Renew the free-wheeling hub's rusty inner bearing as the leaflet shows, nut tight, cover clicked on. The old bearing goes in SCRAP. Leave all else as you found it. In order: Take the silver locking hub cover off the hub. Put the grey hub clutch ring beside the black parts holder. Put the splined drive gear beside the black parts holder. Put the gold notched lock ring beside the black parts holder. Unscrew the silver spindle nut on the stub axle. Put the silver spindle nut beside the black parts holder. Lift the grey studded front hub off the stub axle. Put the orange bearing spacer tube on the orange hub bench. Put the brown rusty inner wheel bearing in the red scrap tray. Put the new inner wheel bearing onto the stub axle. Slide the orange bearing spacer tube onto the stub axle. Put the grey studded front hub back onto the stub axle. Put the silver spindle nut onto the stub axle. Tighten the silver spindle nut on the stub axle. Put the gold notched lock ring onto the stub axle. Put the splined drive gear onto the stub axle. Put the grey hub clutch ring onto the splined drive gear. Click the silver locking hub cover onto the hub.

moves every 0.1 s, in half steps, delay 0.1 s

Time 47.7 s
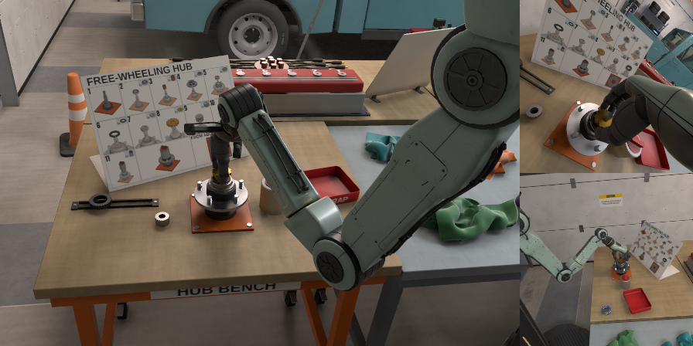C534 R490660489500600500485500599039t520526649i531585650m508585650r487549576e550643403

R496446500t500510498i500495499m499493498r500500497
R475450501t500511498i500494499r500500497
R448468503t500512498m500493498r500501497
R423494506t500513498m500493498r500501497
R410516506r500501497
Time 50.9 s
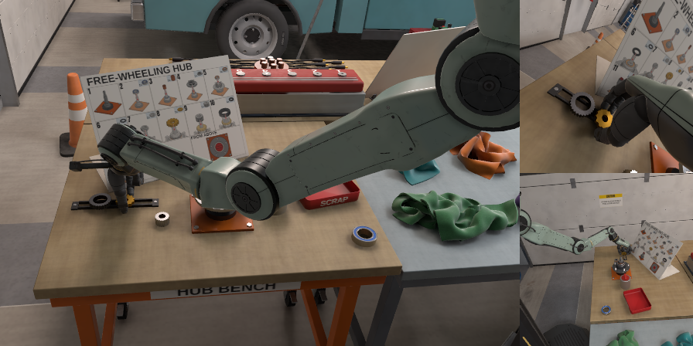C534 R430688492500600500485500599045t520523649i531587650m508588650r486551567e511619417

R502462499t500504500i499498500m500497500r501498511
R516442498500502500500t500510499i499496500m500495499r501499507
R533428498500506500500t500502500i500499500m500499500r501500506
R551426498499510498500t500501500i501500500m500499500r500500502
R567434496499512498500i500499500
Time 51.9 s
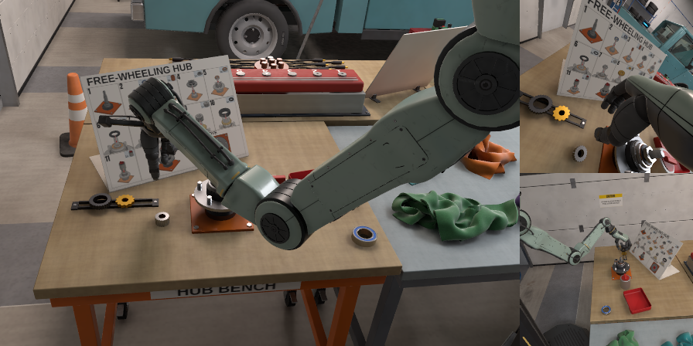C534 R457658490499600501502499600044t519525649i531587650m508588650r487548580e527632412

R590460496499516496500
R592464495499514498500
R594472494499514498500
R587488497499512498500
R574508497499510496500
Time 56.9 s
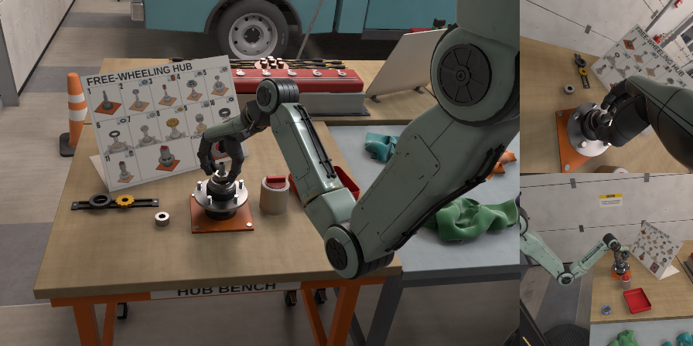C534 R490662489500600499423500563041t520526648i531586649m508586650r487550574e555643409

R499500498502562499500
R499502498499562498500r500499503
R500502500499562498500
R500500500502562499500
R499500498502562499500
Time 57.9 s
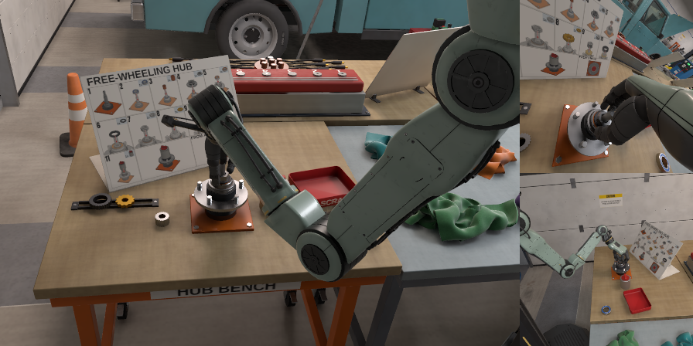C534 R490662489499600501546500589039t520527649i531585650m508586650r487548580e540639407

Rt500506500i500493500m500495500
Rt499506500i500493500m500495500
R502500499499500498500t499506500i500493500m500495500
Rt500505500i500496500m500495500
Rt500500499i499499499m500498500
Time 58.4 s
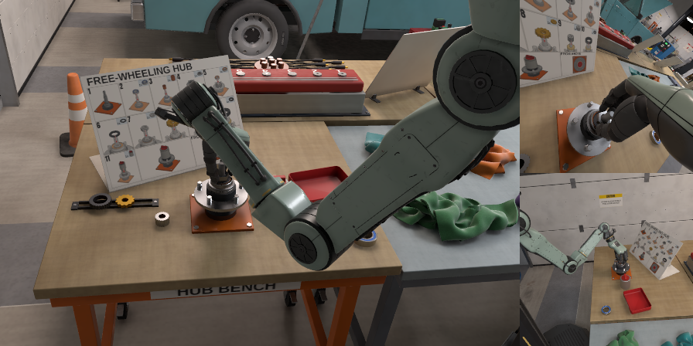C534 R490662489500600500555500583026t520533650i532577651m508580650r487548580e537638409

Rt500508497i499495498m500497498r500500499
R500502500500478500500t501514496i498492497m499494497r500500496
R500502500500444500500i499492498
R502500499500426500500r500500496
R504500499500424500500t500515496i499493498m500493498r500500497
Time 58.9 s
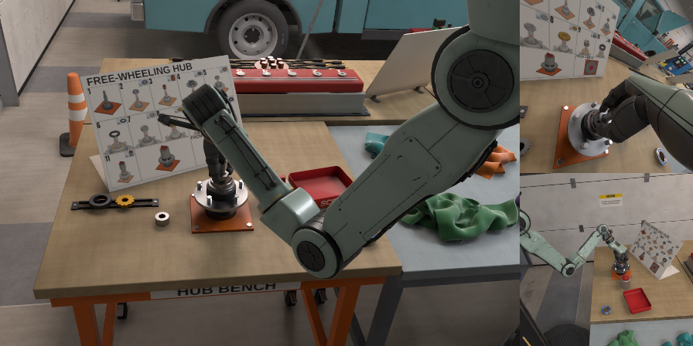C534 R490662489501600500523500597024t521534649i531575650m507579650r487548576e544641405

R502500499500428500500t500516496i499492498r500500497
R503500501500434500500t499517495m500492497r500500497
R503500501499436503500r500501497
R503500501499438503500i498492498r500501497
R503500501501438502500
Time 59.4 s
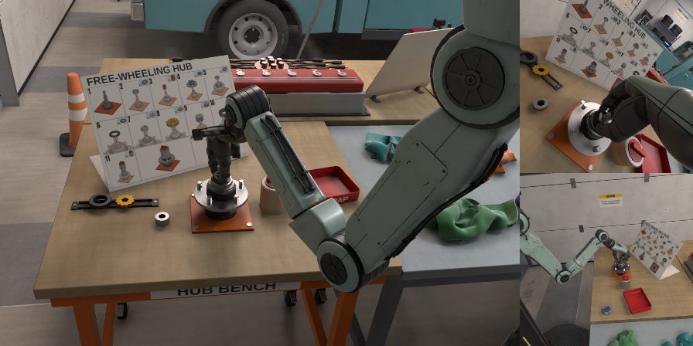C534 R490662488500600500466500594023t520535649i531574650m508579650r487549571e552644403

R503500501500438500500r500501497
R501500502500438500500
R501500502498438501500
R501500504498434501500r500502499
R501500504498430501500
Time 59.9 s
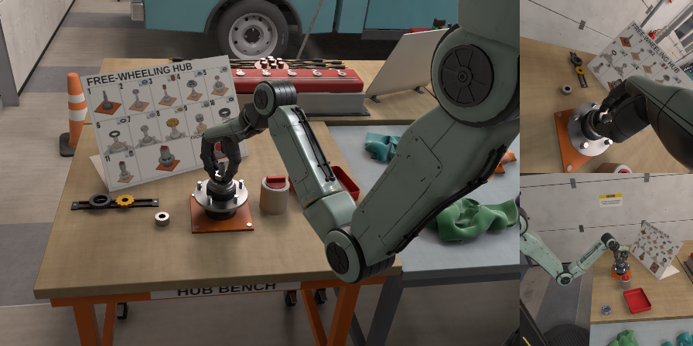C534 R490662488500600500415500553023t520534649i531574650m507579650r487551568e555643409

R501500504500426500500
R501500504500420500500
R501502504497416499500
R500502504497414499500
R499500503500430500500t499508498i499496499m500496499
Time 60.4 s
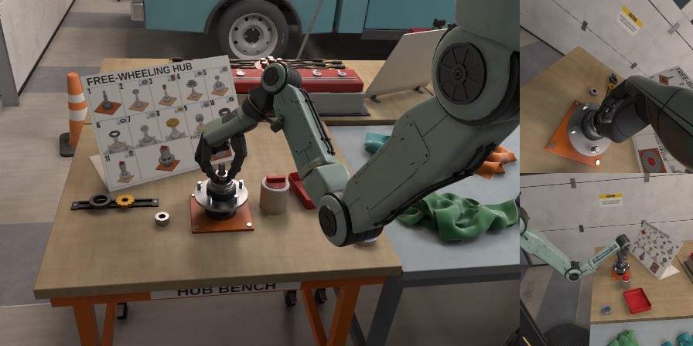C534 R491662488500600500401500487023t520535648i531574650m507579650r487552567e553637422

R499500503500464500500t500501500i500501500m500501500
R496500501499488498500t500499500
R496500501499496498500i500501500
R499500503500518500500t499500500i500501500m500502500
R499502503500556500500t499500500m500502500
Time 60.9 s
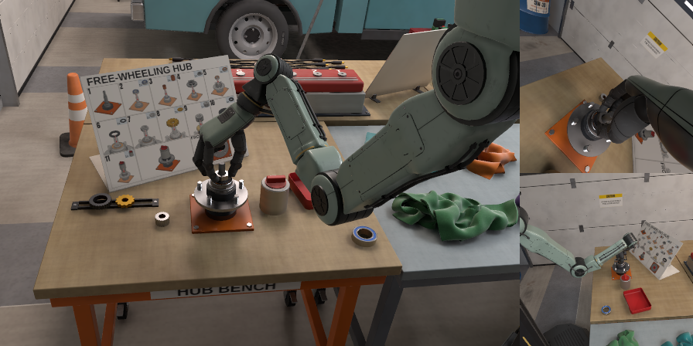C534 R490662489500600500405500468027t521532649i531576650m507580650r487552567e550633429

R500500500500580500500t499496500i500505500m500505500r500500501
R499498498501584502500t499493499i499510499m500506500r500498505
R500500500503582501500i499510499m500504500r500499506
R500502500502578499500t500498500i500505500m501501500r500499506
R500500500500574500500r500499506
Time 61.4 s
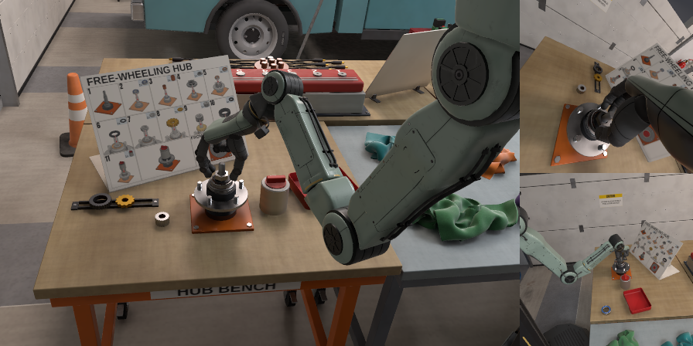C534 R490662489500600500407500537042t519526648i530587650m507586650r487551572e555641415

R500500500502568499500i500498500r500498505
R500500500502564499500r500498505
R499500498502562499500
R499500498502560499500
R499500498502560499500
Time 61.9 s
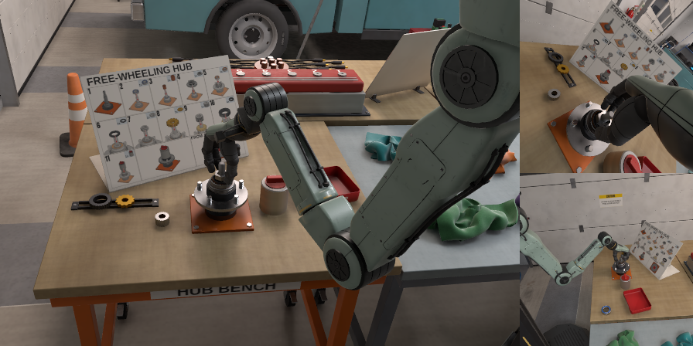C534 R490662489499600500453500588040t519527649i531585650m508585650r487548580e554644403

R499500498499562498500
R498502501499562498500
R498502501499564498500
R499500498499570498500
R497500499499574498500
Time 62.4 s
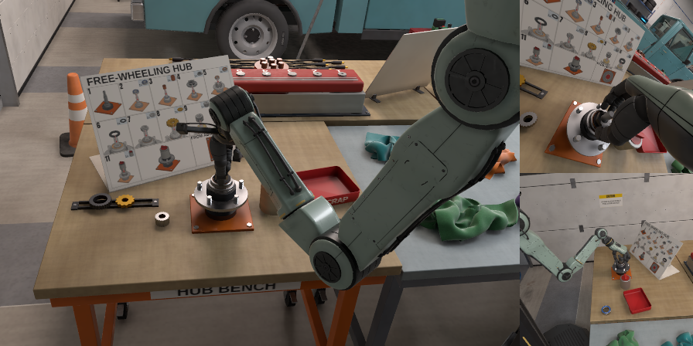C534 R491662489499600500514500599040t519527649i531585650m508585650r487548580e546642404

R497500499499580498500
R500500500499566498500t500503500i500498500m500497500
R498500501499530498500t500505500i500496500m500496500
Rt500505500i500496500m500496500
Rt500505500i500496500m500496500
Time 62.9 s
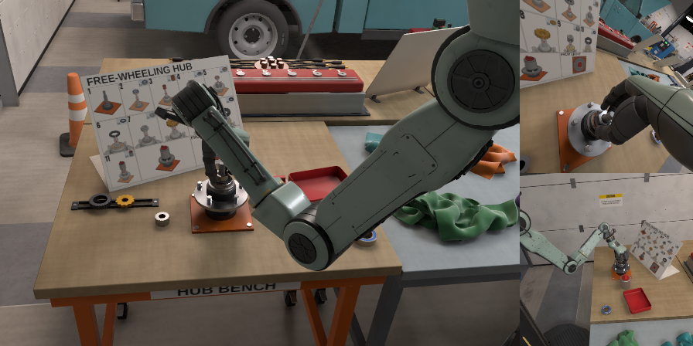C534 R490662489499600501556500583032t520531649i530582650m508582650r487548580e537638409

Rt500504500i500496500m500496500
Rt500504500i500496500m500496500
R500500500t500499500i500496500m499500500
R500500500499484498500t500502500i500499500m500499500
R500500500499450498500t501509498i500497499m500496499r500500498
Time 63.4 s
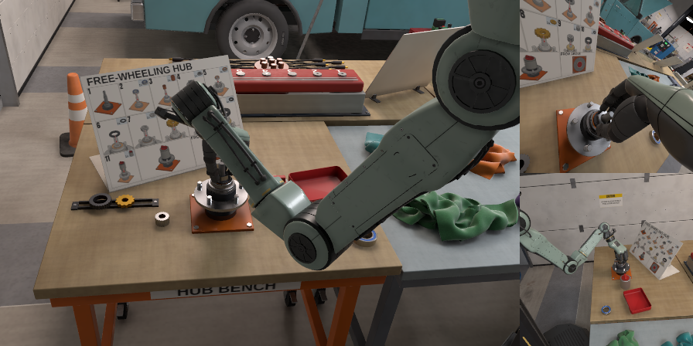C534 R490662489500600500551500586028t520532649i531578650m508580650r487548580e538638408

R501500497500428500500t501515496i499495498m500493498r500500496
R501500497501424502500t501517495i499494498m500493497
R503500501501428502500t499516495i499494498m500493497r500500496
R503500501501432502500t498514496r500500497
R501498502501436502500r500500497
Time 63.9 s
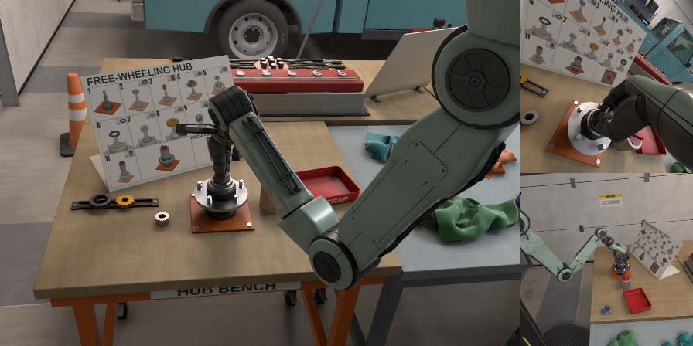C534 R490662488501600500485500599023t522536648i531577649m508578649r487548574e550644403

R501498502500438500500r500500497
R501498502500438500500
R501498502501440502500i499495499r500501497
R501498502499440503500
R501500502499438503500
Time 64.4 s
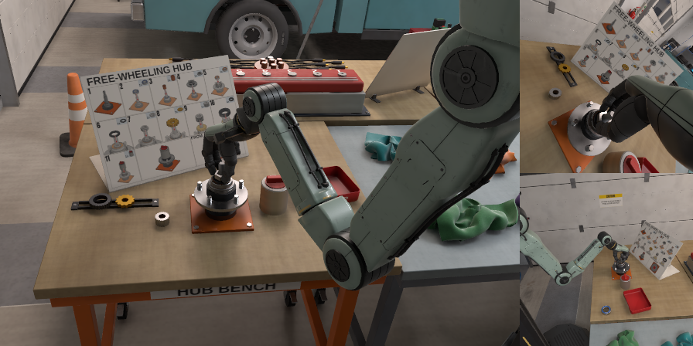C534 R490662488501600500433500574023t521536648i530577649m508578649r487549570e555644405

R501500502500434500500t497515496r500501498
R501498502500430500500
R501500502498426501500
R499500503498422501500r499502499
R499500503498418501500
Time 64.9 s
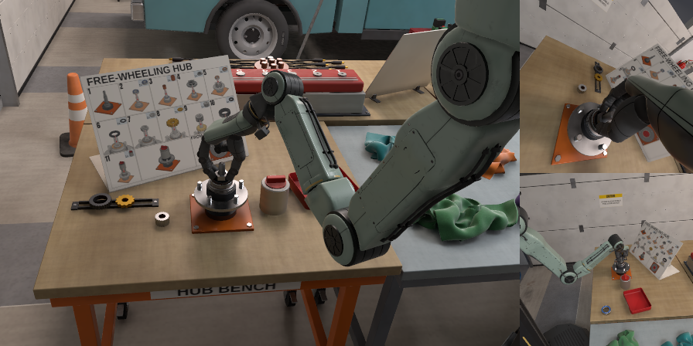C534 R490662488501600501401500514023t520535649i530577649m508578649r487551568e554639418

R499500503498414501500
R497500503498426501500t498509498i500497500m500496499
R496500501498458501500t500502500i500499500m500499500r501499500
R496500501500484500500t500499500i500501500m500501500
R498500501500494500500
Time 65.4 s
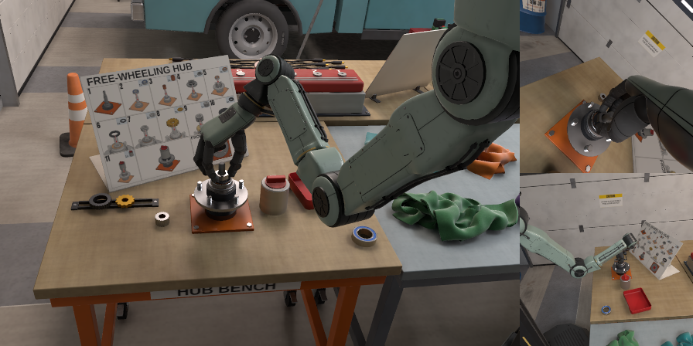C534 R490662488500600500407500464024t521534649i531577650m508578649r486551568e550632430

R498500501500510500500i500502500m500502500
R498500501500548500500t499500500i500502500m500502500
R500500500500578500500t499497499i500505500m500504500
R501500497500586500500t499494499i500507500m500505500r500498505
R500500500500584500500t499493499r500497507
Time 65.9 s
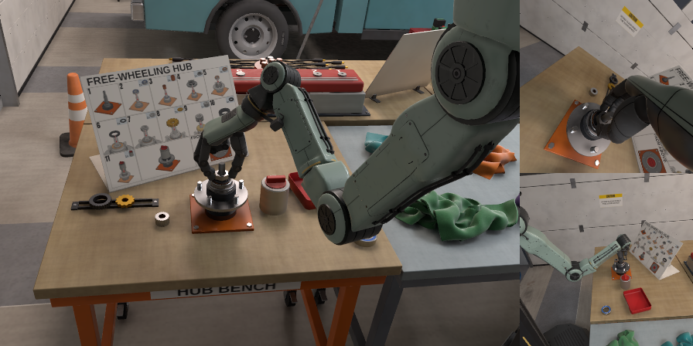C534 R490662489500600500401500511033t520530648i531582649m508582649r487550569e554639419

R500500500500580500500t499497500i500503500r500498509
R500500500502574499500r500500507
R500500500502570499500r500500505
R499500498502566499500
R499500498502562499500
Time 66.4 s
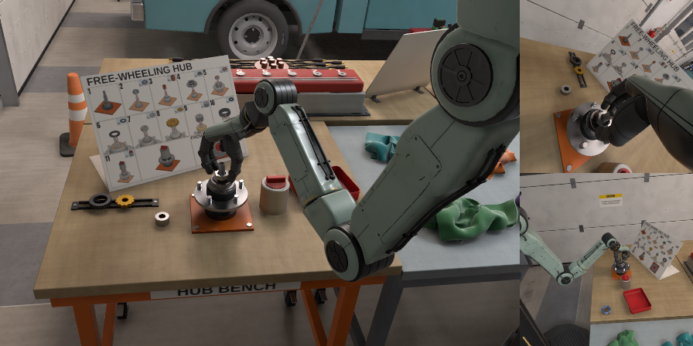C534 R491662489500600499427501569039t519527648i531585650m508585649r487548579e555643408

R498500501502562499500
R498502501500562500500
R499500498500562500500
R499500498502562499500
R499500498501564497500
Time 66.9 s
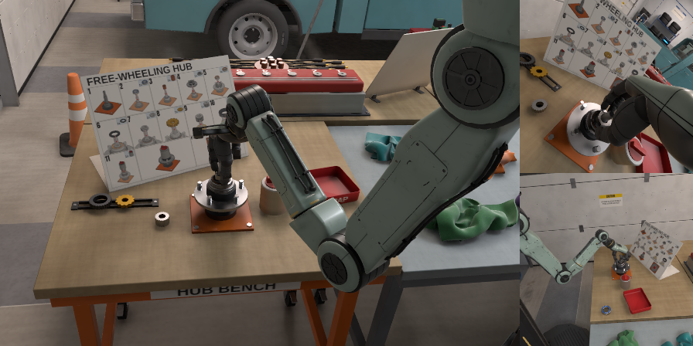C534 R490661489499600500485500599039t519527648i531585650m508585649r487548579e551644402

R498500501499570498500
R498500501499574498500
R497500499499578498500
R497498499499570498500t500502500i500499500m500498500
R499498498499538498500t500504500i500496500m500496500
